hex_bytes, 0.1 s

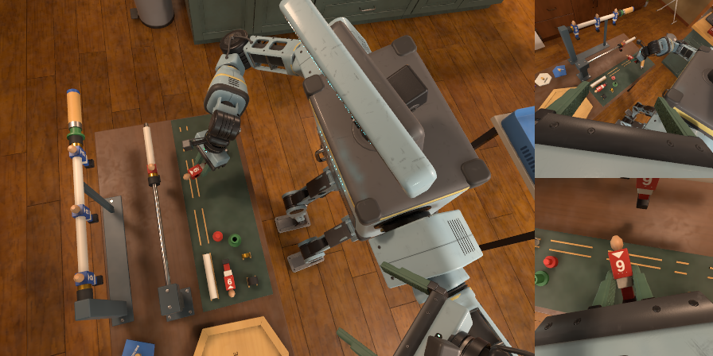R -120 974 409, -36 90 -23, -59 -3 81, 28. L 200 519 9, -56 66 51, 62 -8 78, 110. Base. Camera 1075, 8 93 37, 100 -9 0

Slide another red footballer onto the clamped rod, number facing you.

80F91A7AF7C5836879FFF800800800800800800000800800800
